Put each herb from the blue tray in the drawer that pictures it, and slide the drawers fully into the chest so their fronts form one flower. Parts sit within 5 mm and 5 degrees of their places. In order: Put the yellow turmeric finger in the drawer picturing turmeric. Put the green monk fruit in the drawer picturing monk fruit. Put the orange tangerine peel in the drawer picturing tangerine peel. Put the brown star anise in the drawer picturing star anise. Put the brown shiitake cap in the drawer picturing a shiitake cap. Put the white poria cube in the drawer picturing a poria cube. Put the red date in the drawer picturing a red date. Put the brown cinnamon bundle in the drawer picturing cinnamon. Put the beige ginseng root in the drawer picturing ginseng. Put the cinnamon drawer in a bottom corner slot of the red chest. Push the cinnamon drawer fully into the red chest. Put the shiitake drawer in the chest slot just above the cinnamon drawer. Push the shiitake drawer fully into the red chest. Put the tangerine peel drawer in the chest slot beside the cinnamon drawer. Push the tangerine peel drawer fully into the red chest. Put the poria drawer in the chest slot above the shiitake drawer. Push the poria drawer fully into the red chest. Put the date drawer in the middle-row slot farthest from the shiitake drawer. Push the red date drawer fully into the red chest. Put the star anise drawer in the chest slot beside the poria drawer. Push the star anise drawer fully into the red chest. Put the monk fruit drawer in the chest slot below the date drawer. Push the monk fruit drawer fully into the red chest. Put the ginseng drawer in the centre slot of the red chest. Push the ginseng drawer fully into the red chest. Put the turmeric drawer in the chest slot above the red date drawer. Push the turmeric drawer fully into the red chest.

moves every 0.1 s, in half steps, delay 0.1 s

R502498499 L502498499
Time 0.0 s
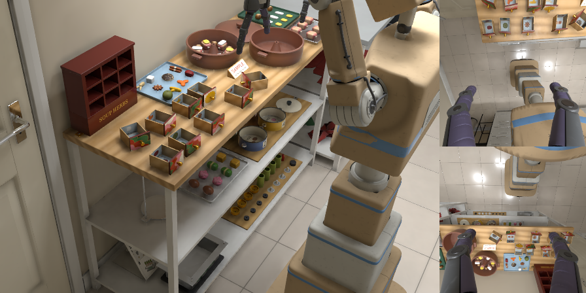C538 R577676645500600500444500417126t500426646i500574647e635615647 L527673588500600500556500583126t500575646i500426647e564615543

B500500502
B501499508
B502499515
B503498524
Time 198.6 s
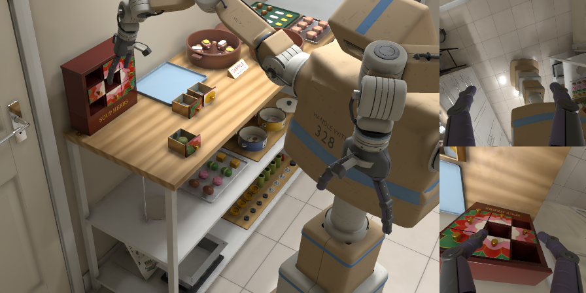C538 R423729632473596510465500406088t500447646i500552647e497650611 L565673426500600500433500574126t500575646i500426647e618615452

R503496497 B525503500
B533504500
B539505500
B542506500
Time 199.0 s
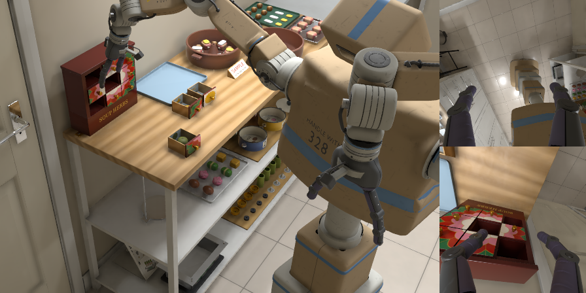C538 R416729624473596510465500406088t500447646i500552647e491650604 L558673418500600500433500574126t500575646i500426647e612615445

B540505499
B537505499
B531504500
B522503500
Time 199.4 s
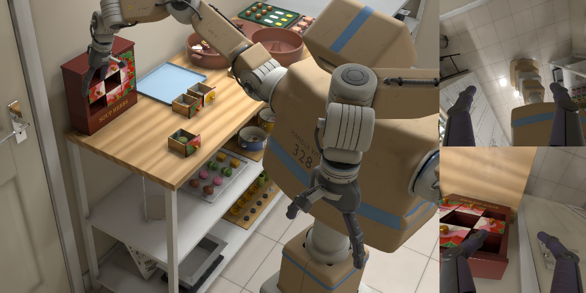C538 R406729612474596511464501407088t500447646i500552647e481650592 L547673406500600500433500574126t500575646i500426647e602615433

B511501500
hold
hold
hold
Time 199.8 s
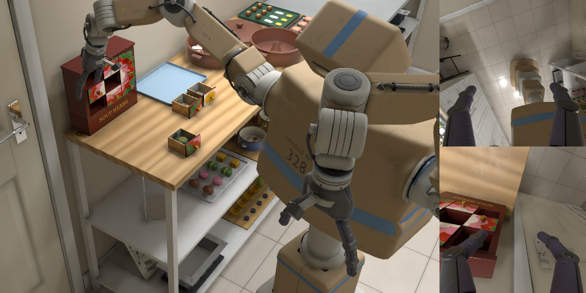C538 R403729609473596510464500407088t500447646i500552647e477650588 L544672403500600500433500574126t500575646i500426647e599614429

hold
hold
hold
hold
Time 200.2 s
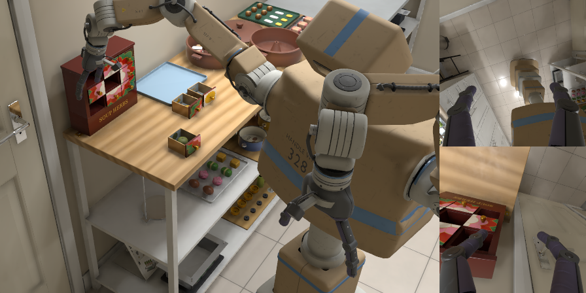C538 R403729608474596511465501406088t500447646i500552647e477650587 L544673402500600500433500574126t500575646i500426647e598615428

hold
hold
hold
R517502498t500506500i500496500
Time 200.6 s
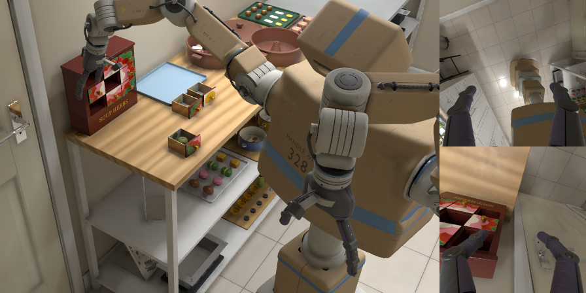C538 R403729609473596510465500407088t500447646i500552647e477650587 L544672403500600500433500574126t500575646i500426647e598615428

R532508498500502500500
R554514498500506500500i500496500
R571520498500508500500t500499500
R586528496500508500500t500505500i500490500
